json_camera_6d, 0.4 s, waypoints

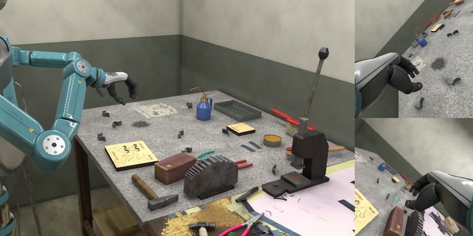R -175 -69 1343, 35 73 59, 72 -61 33, 24, tips 15 27 125, 24 67 125, 7 66 125. L -351 -122 1894, 18 88 43, -88 33 -33, 24, tips 15 -27 124, 24 -66 126, 6 -66 125. Base. Camera 717, 2 -94 -35
{"right": {"position": [-0.175, -0.069, 1.343], "rotation": [-0.598, -0.314, 0.737, 0.722, -0.610, 0.327], "gripper": 0.024, "thumb": [0.015, 0.027, 0.125], "index": [0.024, 0.067, 0.125], "middle": [0.007, 0.066, 0.125]}, "left": {"position": [-0.351, -0.122, 1.894], "rotation": [0.432, 0.325, -0.841, -0.885, 0.334, -0.325], "gripper": 0.024, "thumb": [0.015, -0.027, 0.124], "index": [0.024, -0.066, 0.126], "middle": [0.006, -0.066, 0.125]}, "base": [0.000, 0.000, 0.000]}

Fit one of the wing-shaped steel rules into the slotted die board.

{"right": {"position": [-0.175, -0.069, 1.343], "rotation": [-0.598, -0.313, 0.737, 0.722, -0.609, 0.327], "gripper": 0.023, "thumb": [0.015, 0.027, 0.125], "index": [0.024, 0.066, 0.125], "middle": [0.007, 0.065, 0.125]}, "left": {"position": [-0.390, -0.104, 2.020], "rotation": [0.438, 0.327, -0.838, -0.899, 0.149, -0.412], "gripper": 0.024, "thumb": [0.015, -0.027, 0.124], "index": [0.024, -0.066, 0.126], "middle": [0.006, -0.065, 0.125]}, "base": [0.000, 0.000, 0.000]}
